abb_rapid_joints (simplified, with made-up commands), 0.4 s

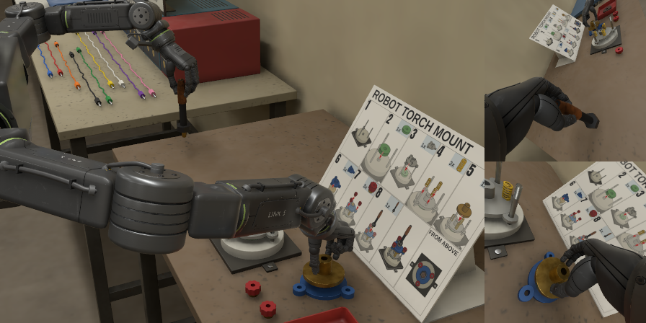R joints 91 47 -112 81 99 -32 -8, 616 -220 56, 0 0 -100, 79 61 0, 43, tips 13 10 105, 20 65 105, 5 66 105, -8 34 56, -17 33 50. L joints 101 87 -97 109 104 -58 -21, 463 360 190, 0 0 -100, -76 65 0, 15, tips 13 -24 104, 18 -53 106, 4 -50 105, -10 -45 102, -23 -46 92. Torso joints 706. Base. Camera 260 -1041 715, 22 86 -46, 97 -25 -2
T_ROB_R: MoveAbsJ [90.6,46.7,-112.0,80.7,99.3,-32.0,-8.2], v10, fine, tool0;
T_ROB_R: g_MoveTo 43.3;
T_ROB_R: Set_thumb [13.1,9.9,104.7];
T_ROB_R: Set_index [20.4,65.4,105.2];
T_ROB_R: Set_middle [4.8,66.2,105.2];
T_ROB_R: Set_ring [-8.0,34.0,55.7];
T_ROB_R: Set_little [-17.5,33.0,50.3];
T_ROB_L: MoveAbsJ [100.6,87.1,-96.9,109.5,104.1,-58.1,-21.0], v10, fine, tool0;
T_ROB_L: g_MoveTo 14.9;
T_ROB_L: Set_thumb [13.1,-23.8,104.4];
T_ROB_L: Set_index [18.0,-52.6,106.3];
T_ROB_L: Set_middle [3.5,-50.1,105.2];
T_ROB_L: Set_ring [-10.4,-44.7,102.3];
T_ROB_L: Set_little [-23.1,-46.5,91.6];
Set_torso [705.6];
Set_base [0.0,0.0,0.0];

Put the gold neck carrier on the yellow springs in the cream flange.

T_ROB_R: MoveAbsJ [89.9,46.4,-111.9,80.2,99.1,-31.4,-8.4], v20, fine, tool0;
T_ROB_R: g_MoveTo 29.7;
T_ROB_R: Set_thumb [12.7,16.7,104.7];
T_ROB_R: Set_index [20.3,57.3,105.2];
T_ROB_R: Set_middle [5.4,58.2,105.2];
T_ROB_R: Set_little [-17.3,33.0,50.5];
T_ROB_L: MoveAbsJ [100.7,87.1,-96.9,109.5,104.1,-58.2,-21.0], v10, fine, tool0;
T_ROB_L: g_MoveTo 0.0;
T_ROB_L: Set_thumb [15.3,-37.9,100.4];
T_ROB_L: Set_index [17.2,-39.8,101.6];
T_ROB_L: Set_middle [3.0,-48.3,104.4];
T_ROB_L: Set_ring [-10.4,-44.6,102.3];
T_ROB_L: Set_little [-23.0,-46.5,91.6];
Set_base [-0.1,0.0,0.0];
